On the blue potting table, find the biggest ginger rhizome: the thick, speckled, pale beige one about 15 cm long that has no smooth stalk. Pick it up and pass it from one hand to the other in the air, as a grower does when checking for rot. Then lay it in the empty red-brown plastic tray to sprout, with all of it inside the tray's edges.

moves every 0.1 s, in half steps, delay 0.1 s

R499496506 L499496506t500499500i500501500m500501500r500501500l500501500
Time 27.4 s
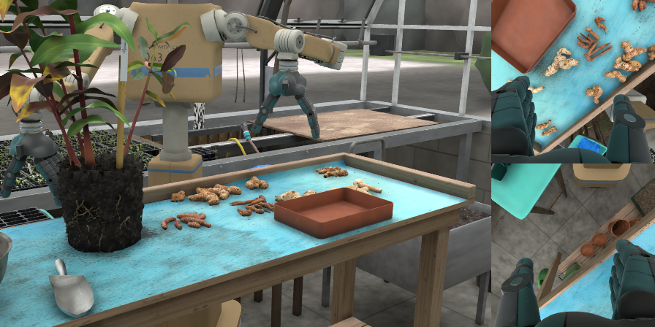C514 R350626651499600501599501486156t500404681i543593684m514593684r486593684l457593684e356557734 L534584698500600500401500514156t500597680i543407683m514407683r486407683l457407683e576531770

R499490504t500506500i500494500m500494500r500494500l500494500 L502498502498502500500t500494500i500506500m500506500r500506500l500506500
R499478504t500511500i500489500m500489500r500489500l500489500 L504502499498506500500t500488500i500512500m500512500r500512500l500512500
R503460505498498498500t500511500i500489500m500489500r500489500l500489500 L511508496498512500500t500488500i500512500m500512500r500512500l500512500
R509450506497492495500t500510499i500489500m500489500r500489500l500489500 L516516493496520499500t500490500i500511500m500511500r500511500l500511500
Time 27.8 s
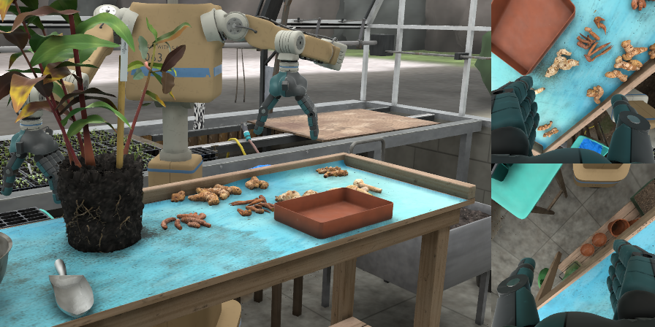C514 R351622651499600500599501487145t500413681i543583684m514583684r486583684l457583684e356558734 L535585697500600499402500519144t500587681i543417684m514417684r486417684l457417684e576532770

R519444507493486493500t500509499i500489500m500489500r500489500l500489500 L520524489494526497500t500490499i500511500m500511500r500511500l500511500
R530440511492480488500t500510499i500489499m500489499r500489499l500489499 L525528486494532497500t500490500i500511500m500511500r500511500l500511500
R538444515490476486500t500510499i500490499m500490499r500490499l500490499 L527530484495534495500t500490500i500511500m500511500r500511500l500511500
R544450516486472485500t500510500i500490500m500490500r500490500l500490500 L531532487493534495500t500490500i500511500m500511500r500511500l500511500
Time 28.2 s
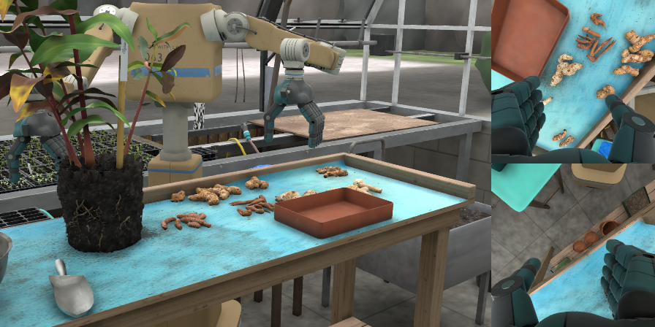C514 R356611652506600495600494498124t500422681i543572684m514572684r486572684l457572684e354560737 L540591694501600496407502538123t500578681i543428684m514428684r486428684l457428684e575535772

R548454519487470483500t500510500i500495500m500495500r500495500l500495500 L530534489495532493500t500490500i500511500m500511500r500511500l500511500
R547454520485468483500t500504500i500495500m500495500r500495500l500495500 L532534491495532493500t500490500i500511500m500511500r500511500l500511500
R547454522485470483500t500504500 L532532493495534493500t500490500i500511500m500511500r500511500l500511500
R549454523485470483500t500501500i500499500m500499500r500499500l500499500 L531532495495534491500t500490500i500511500m500511500r500511500l500511500
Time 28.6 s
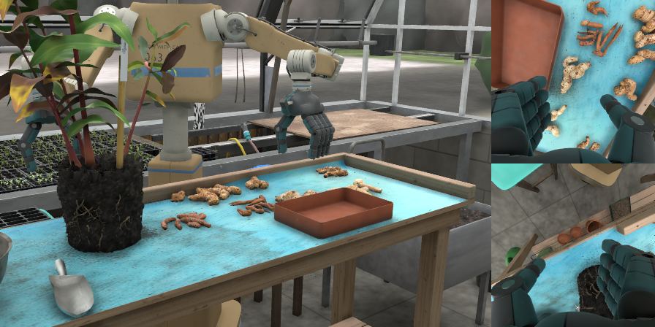C514 R366602655518597486596485522108t500430681i543564683m514564683r486564683l457564683e353566742 L547600691503600492420507560101t500568681i543441684m514441684r486441684l457441684e574540774

R549452523484468485500t500506500i500498500m500498500r500498500l500498500 L529534497497528491500t500490500i500511500m500511500r500511500l500511500
R546452524484468485500t500502500i500499500m500499500r500499500l500499500 L523538498497522491500t500490500i500512500m500512500r500512500l500512500
R548452525485470483500t500503500i500498500m500498500r500498500l500498500 L516540501497516493500t500490500i500505500m500505500r500505500l500505500
R548454525485470483500t500501500i500501500m500501500r500501500l500501500 L510542504499510496500t500490500i500505500m500505500r500505500l500505500
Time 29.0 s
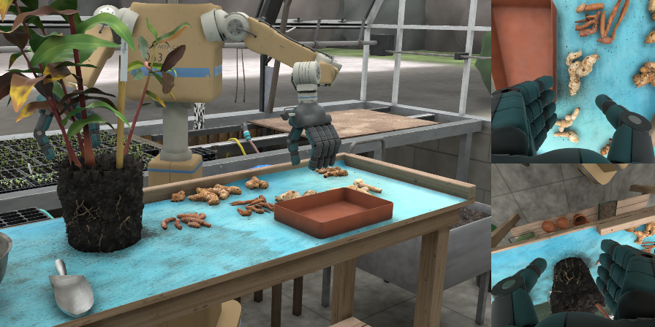C514 R377592660532593480587480545104t500433681i543563683m514563683r486563683l457563683e352569746 L553608689507599490434512575078t500558681i543454684m514454684r486454684l457454684e572546776

R544456524484470485500 L503540505t500489500i500504500m500504500r500504500l500504500
R539460523486474487500i500501500m500501500r500501500l500501500 L499536504t500500499i500501499m500501499r500501499l500501499
R529468519490480490500 L497526504t500494499i500505499m500505499r500505499l500505499
R520478514493486493500 L497516504t500497500i500501500m500501500r500501500l500501500
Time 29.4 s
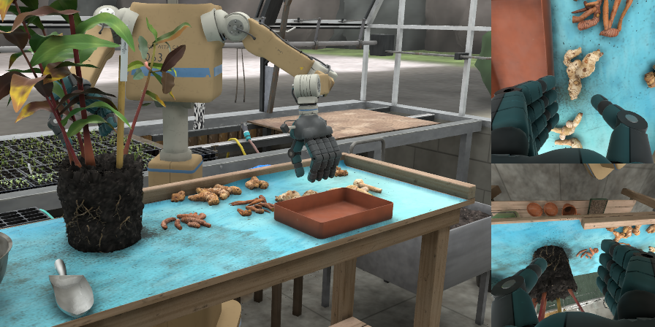C514 R388583664545586478573479565104t500433681i543563683m514563683r486563683l457563683e352571748 L554618689508599490437513576067t500550681i543458683m514458683r486458683l457458683e568555778

R511488508497492495500 L497506504t500495500
Lt500497500i500501500m500501500r500501500l500501500
Lt500491498i500504499m500504499r500504499l500504499
R497496504500500498500 Lt500498500i500500499m500500499r500500499l500500499
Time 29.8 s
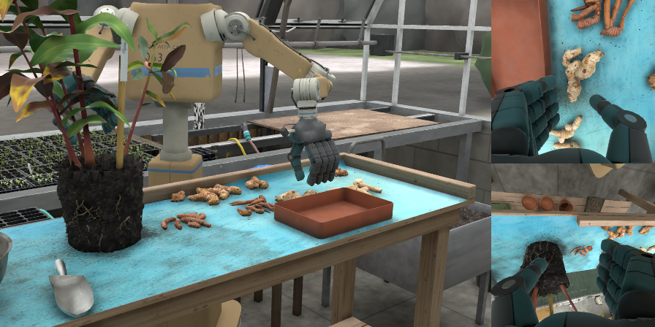C514 R389582665548585478570478568104t500433681i543563683m514563683r486563683l457563683e352572748 L554620689508599489437513576062t500547681i543459684m514459684r486459684l457459684e567556778

Lt500499500i500499500m500499500r500499500l500499500
hold
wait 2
R495496505 L497494504
L497492506
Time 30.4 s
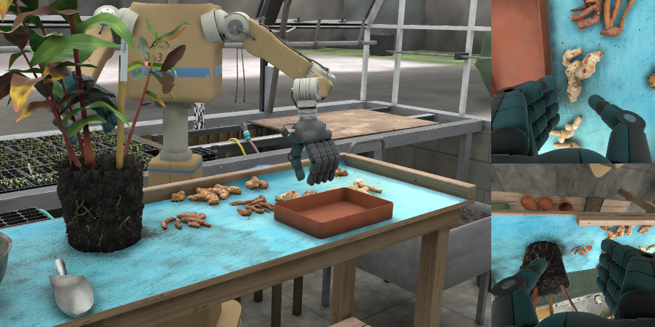C514 R389581665548585478570478568104t500433681i543563683m514563683r486563683l457563683e351571748 L554619689508599489437513576059t500544680i543459683m514459683r486459683l457459683e567556778

hold
R497496504
L500496502
Lt500499500i500501500m500501500r500501500l500501500
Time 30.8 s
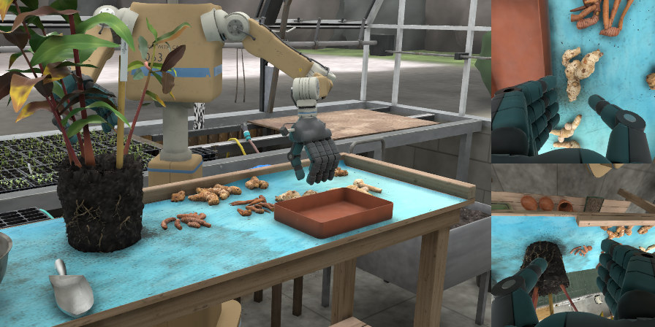C514 R389581665548585478570478568104t500433681i543563683m514563683r486563683l457563683e351571748 L553619690508599489437513576059t500544680i543459683m514459683r486459683l457459683e567555778

L500500502t500498500
L500504502t500499500i500500501m500500501r500500501l500500501
L500506502t500498500i500501500m500501500r500501500l500501500
L500506502500502500500t500499500
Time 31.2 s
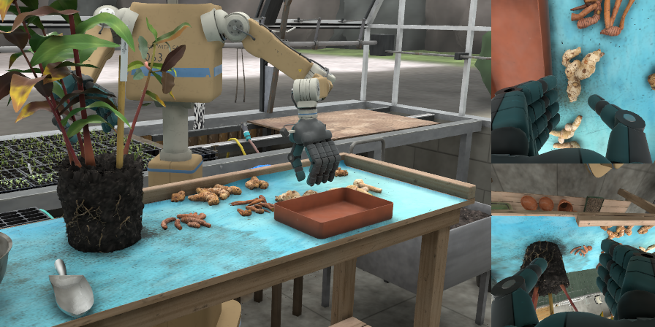C514 R389581665548585478570478568104t500433681i543563683m514563683r486563683l457563683e351571748 L554620689508599490437513576058t500543680i543459684m514459684r486459684l457459684e567556778

L500508502
L500508502
L500506502
L500506502
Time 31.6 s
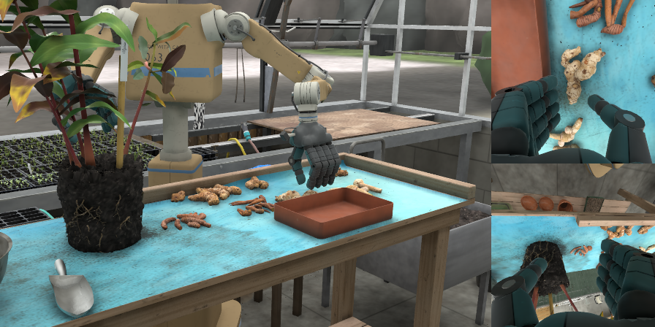C514 R389581665548585478570478568104t500433681i543563683m514563683r486563683l457563683e351571748 L554623689508599490437513577057t500543680i543460683m514460683r486460683l457460683e565558779

L500508502
L498508502
L498506502
L500506502
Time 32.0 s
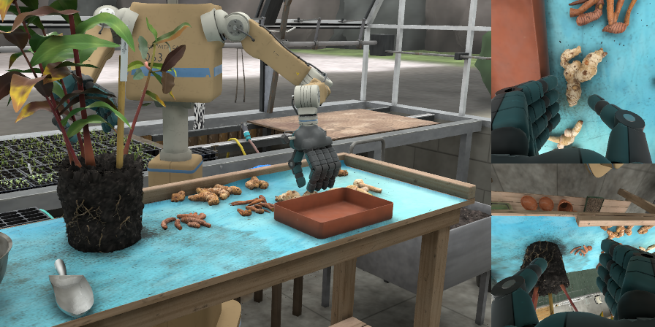C514 R389581665548585478570478568104t500433681i543563683m514563683r486563683l457563683e351571748 L554625689508599490437513577057t500543680i543460683m514460683r486460683l457460683e564560779

L500506502
L500508502
L498508502
L497506504
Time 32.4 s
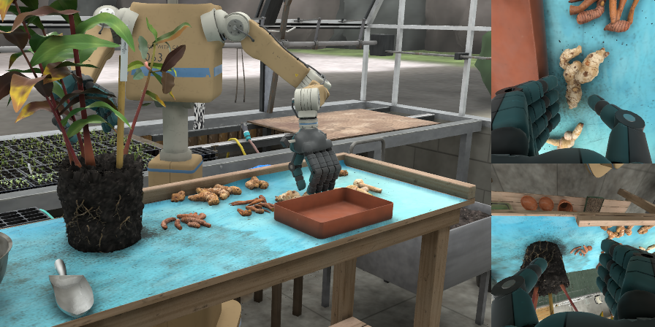C514 R389581665548585478570478568104t500433681i543563683m514563683r486563683l457563683e351571748 L554628689508599490437513577057t500543680i543460683m514460683r486460683l457460683e563561779

L499506504
L499508504
L499508504
L497506504
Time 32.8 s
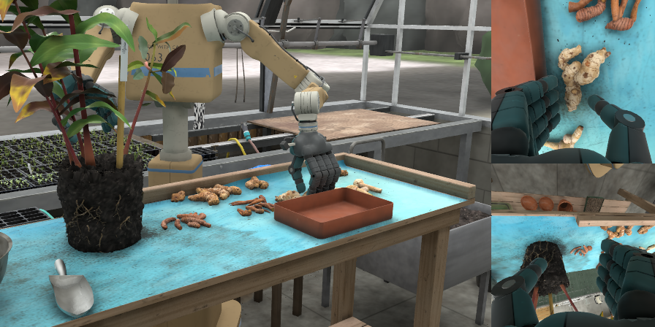C514 R389581665548585478570478568104t500433681i543563683m514563683r486563683l457563683e351571748 L554630689508599490437513577057t500543680i543460683m514460683r486460683l457460683e562563779

L497506504
L500508502
L500508502
L497506504
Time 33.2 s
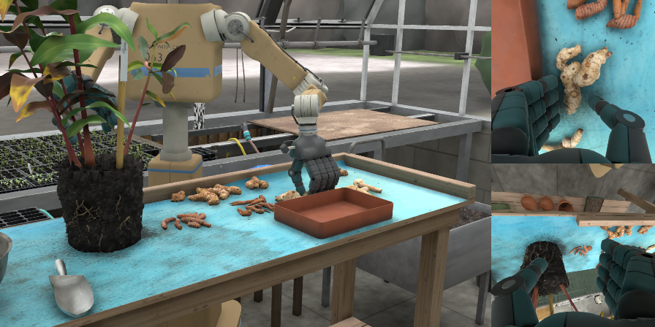C514 R389581665548585478570478568104t500433681i543563683m514563683r486563683l457563683e351571748 L554633689508599490437513577057t500543680i543460683m514460683r486460683l457460683e560565779

L497506504
L497508504
L500496502
hold
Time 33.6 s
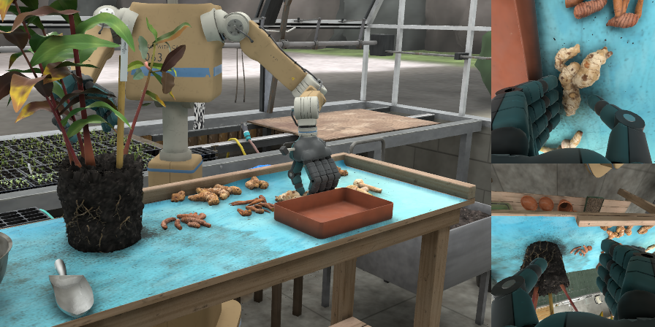C514 R389581666548585478570478568104t500433681i543563683m514563683r486563683l457563683e351571748 L554634689507599490437512577056t500542680i543460683m514460683r486460683l457460683e560566779

hold
L497496504
Lt500501500
hold
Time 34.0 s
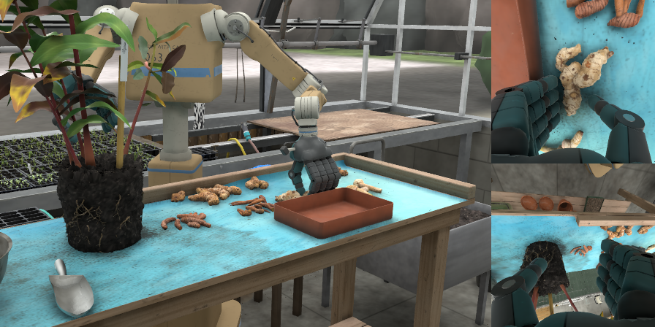C514 R389581665548585478570478568104t500433681i543563683m514563683r486563683l457563683e351571748 L554634689508599490437513577056t500542680i543460683m514460683r486460683l457460683e560565779

Lt500497500i500503500m500503500r500503500l500503500
Lt500491500i500509500m500509500r500509500l500509500
L498494502t500488500i500512500m500512500r500512500l500512500
Lt500488500i500512500m500512500r500512500l500512500
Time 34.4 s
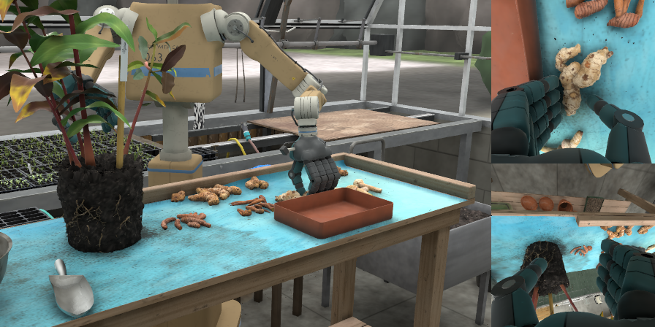C514 R389581665548585478570478568104t500433681i543563683m514563683r486563683l457563683e351571748 L554634689508599490437513577048t500539680i543465683m514465683r486465683l457465683e560565779

Lt500488500i500512500m500512500r500512500l500512500
Lt500488500i500499500m500512500r500512500l500512500
Lt500499500i500499500m500499500r500499500l500499500
L499496504t500492497i500501499m500501499r500501499l500501499
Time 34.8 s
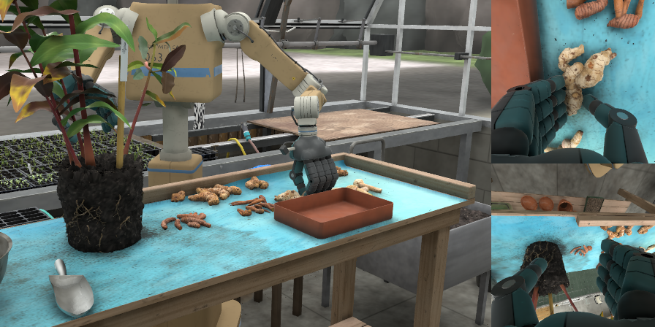C514 R389581665548585478570478568104t500433681i543563683m514563683r486563683l457563683e351571748 L554633689508599489437513577030t500531681i543475684m514475684r486475684l457475684e560565779

Lt500484493i500505497m500505497r500505497l500505497
Lt500479492i500509497m500509497r500509497l500509497
Lt500481493
Lt500481493i500510497m500510497r500510497l500510497
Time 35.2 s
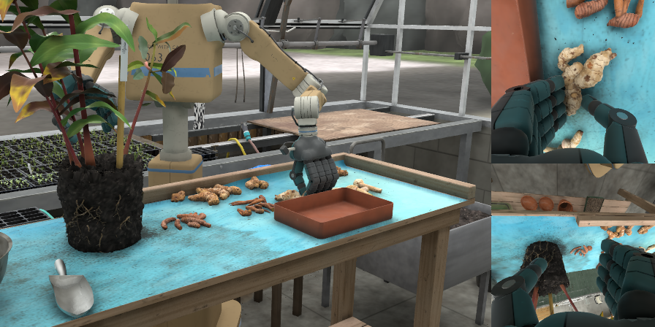C514 R389581665548585478570478568104t500433681i543563683m514563683r486563683l457563683e351571748 L554634689508599490437513577028t500528679i543474683m514474683r486474683l457474683e560565779

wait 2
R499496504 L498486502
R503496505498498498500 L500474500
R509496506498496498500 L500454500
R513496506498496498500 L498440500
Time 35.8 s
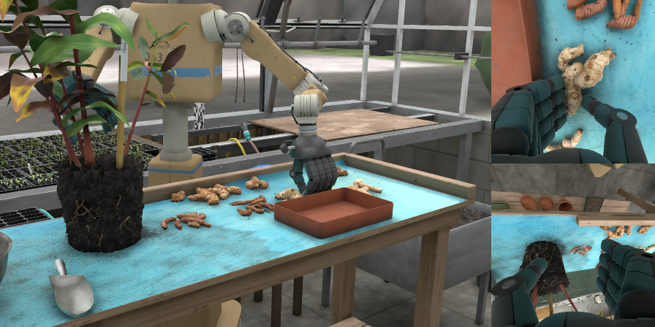C514 R389581665549585478569478568104t500433681i543563683m514563683r486563683l457563683e351572748 L554631689508599489437513577028t500528679i543475683m514475683r486474683l457475683e561564779

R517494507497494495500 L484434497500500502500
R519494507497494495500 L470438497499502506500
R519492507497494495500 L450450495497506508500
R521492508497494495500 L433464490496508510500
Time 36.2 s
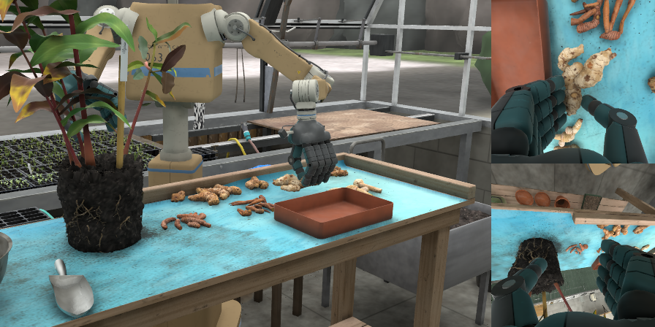C514 R393581666552583479566477572104t500433681i543563683m514563683r486563683l457563683e353572749 L551619688506599489438513577022t500525678i543477683m514477683r486477683l457477683e566557777

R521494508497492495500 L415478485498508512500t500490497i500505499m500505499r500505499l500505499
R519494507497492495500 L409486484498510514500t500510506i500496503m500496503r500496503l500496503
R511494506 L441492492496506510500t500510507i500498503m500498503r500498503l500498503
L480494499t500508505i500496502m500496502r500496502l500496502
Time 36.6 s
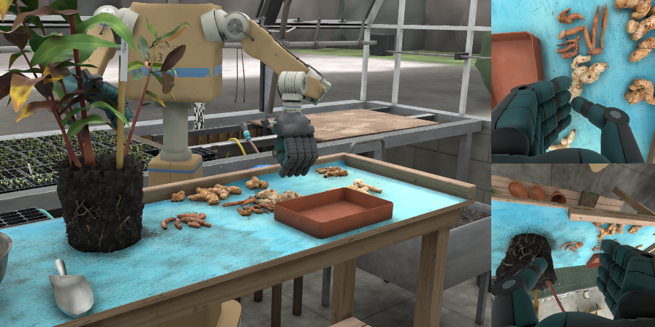C514 R398580667555581480561477575104t500433681i543563683m514563683r486563683l457563683e355573749 L534614685497599486442510581001t500511674i543484681m514484681r486484681l457484681e561562773

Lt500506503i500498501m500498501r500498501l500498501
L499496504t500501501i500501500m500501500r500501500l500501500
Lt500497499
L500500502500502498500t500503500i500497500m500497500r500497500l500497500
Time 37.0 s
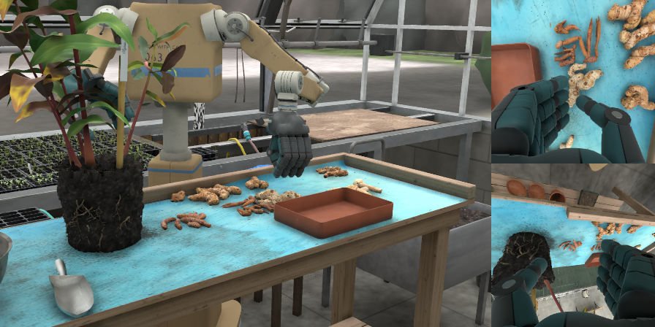C514 R399580668556581480561477576104t500433681i543563683m514563683r486563683l457563683e356573749 L532614684496599485442510581012t500519679i543481683m514481683r486481683l457481683e561563772

L504504501503504496500t500516501i500484501m500484501r500484501l500484501
L508512501505508497500t500527502i500479501m500479501r500479501l500479501
L512518502507512495500t500526501i500483500m500483500r500483500l500483500
L513522504507514495500i500486499m500486499r500486499l500486499
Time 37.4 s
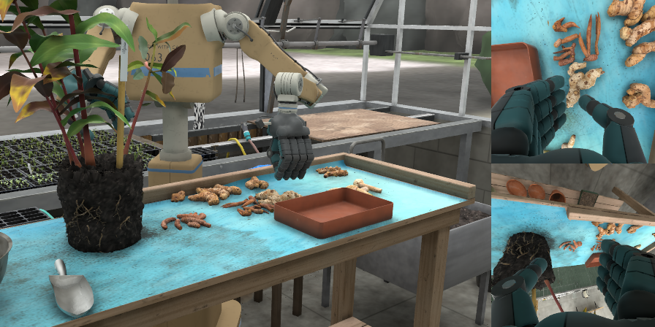C514 R399580667556581480561477576104t500433681i543563683m514563683r486563683l457563683e356573749 L533616684497599488446509584041t500533681i543466684m514466684r486466684l457466684e558565771

L511522504509514495500
L511520506509514495500i500495500m500495500r500495500l500495500
L507518505507514495500
L505514507507510495500
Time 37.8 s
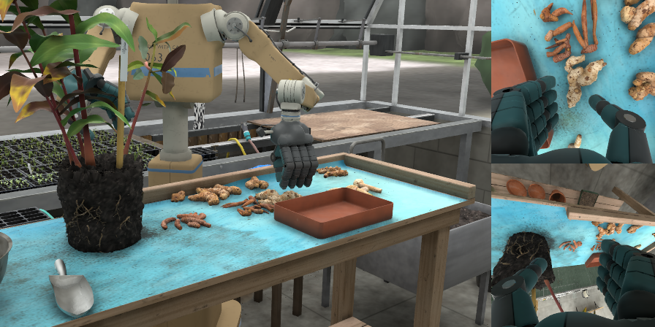C514 R399580667556581480561477576104t500433681i543563683m514563683r486563683l457563683e356573749 L536621684499600494455505589063t500546681i543456683m514456683r486456683l457456683e555567769

L503508505505506497500
hold
L499498504
hold
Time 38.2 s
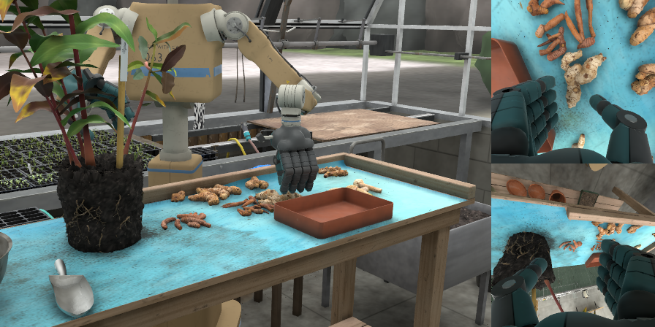C514 R399580667556581480561477576104t500433681i543563683m514563683r486563683l457563683e356573749 L537624685501600498460502592065t500547680i543456684m514456684r486456684l457456684e553569768

hold
hold
L500500502
L502504502
L501506504
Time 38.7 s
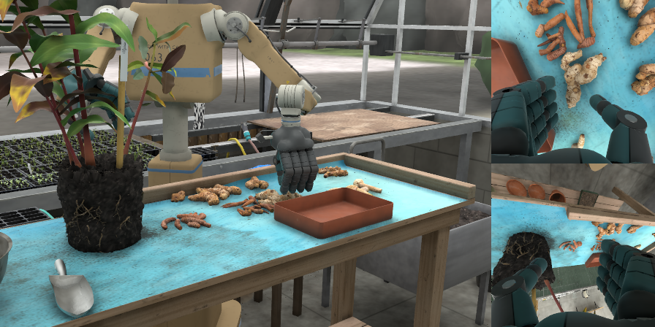C514 R399580667556581480561477576104t500433681i543563683m514563683r486563683l457563683e356573749 L537625685501600498460503591065t500547680i543456684m514456684r486456684l457456684e553570768

L499508506
L499508504
L499508504
L499506504
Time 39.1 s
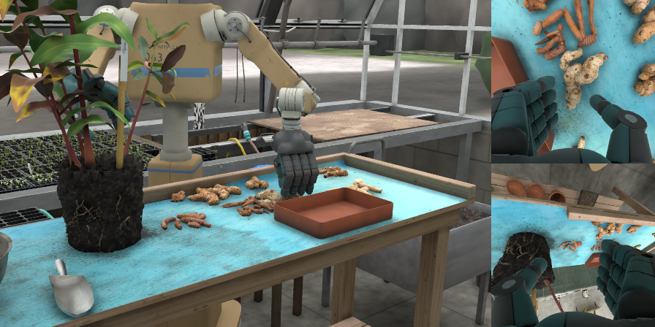C514 R399580668556581480561477576104t500433681i543563683m514563683r486563683l457563683e356573749 L537627685501600498460502591065t500547680i543456684m514456684r486456684l457456684e552571769

L501506504
L501508504
L499508504
L498506502
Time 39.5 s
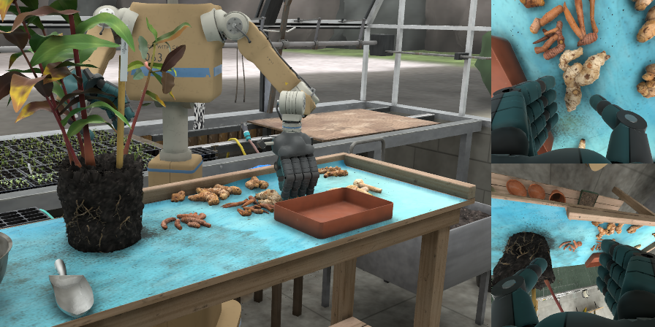C514 R399580667556581480561477576104t500433681i543563683m514563683r486563683l457563683e356573749 L538629685501600498460502591065t500547680i543456684m514456684r486456684l457456684e552571769

L498506502
L498508502
L498508502
L500506502
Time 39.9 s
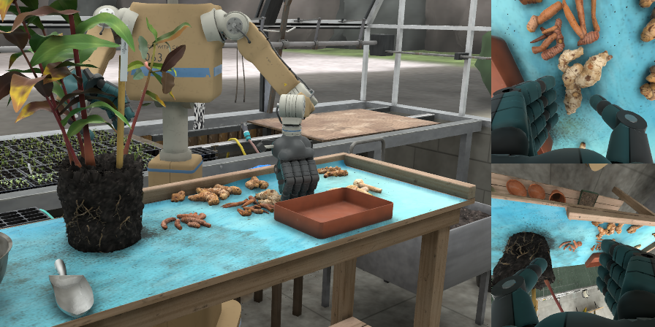C514 R399580667556581480561477576104t500433681i543563683m514563683r486563683l457563683e356573749 L538632685501600498460502591065t500547680i543456684m514456684r486456684l457456684e550573770

L499506504
L499508504
L497508504
L497506504
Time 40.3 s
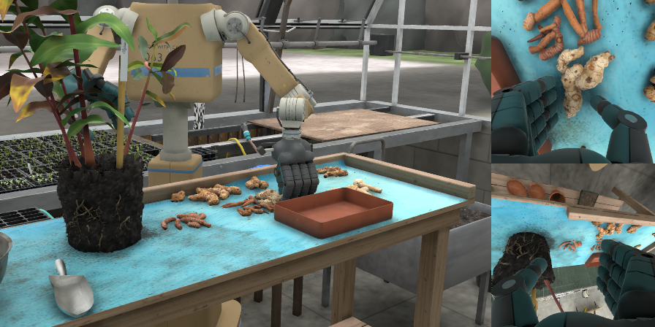C514 R399580668556581480561477576104t500433681i543563683m514563683r486563683l457563683e356573749 L538635685501600498460502591065t500547680i543456684m514456684r486456684l457456684e549574770

L498496502
hold
hold
hold
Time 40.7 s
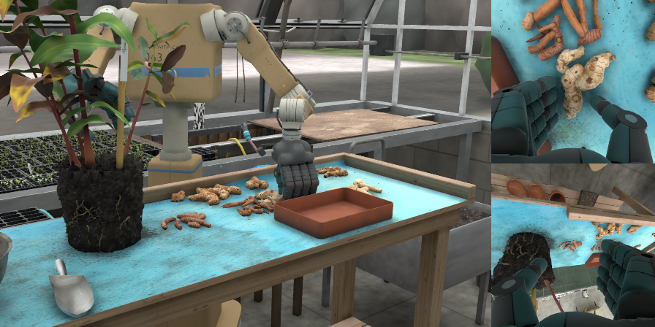C514 R399580667556581480561477576104t500433681i543563683m514563683r486563683l457563683e356573749 L538635685501600498460502591065t500547680i543456684m514456684r486456684l457456684e549574770

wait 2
Lt500498500i500502500m500502500r500502500l500502500
L500494502t500492500i500508500m500508500r500508500l500508500
Lt500488500i500512500m500512500r500512500l500512500
Lt500488500i500512500m500512500r500512500l500512500
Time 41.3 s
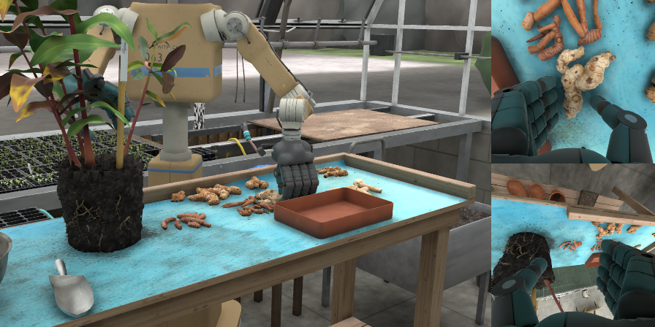C514 R399580667556581480561477576104t500433681i543563683m514563683r486563683l457563683e356573749 L538635685501600498460503591059t500544680i543460684m514460684r486460684l457460684e549574770

L497496504t500488500i500512500m500512500r500512500l500512500
Lt500488500i500512500m500512500r500512500l500512500
Lt500488500i500512500m500512500r500512500l500512500
Lt500498500i500501500m500503500r500503500l500503500
